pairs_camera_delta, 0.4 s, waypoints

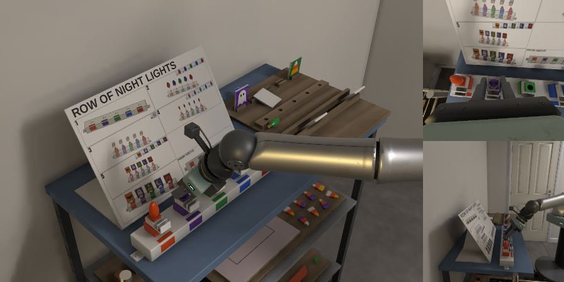R -63 105 1086, -52 40 76, 57 -50 65, 31. Base. Camera 1703, 0 -80 -61

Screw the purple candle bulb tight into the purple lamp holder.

position x=+2 y=+0 z=+2 rotation rx=-0.3 ry=-27.9 rz=-21.1 | base forward=+0 left=+0 turn_left=+0.0
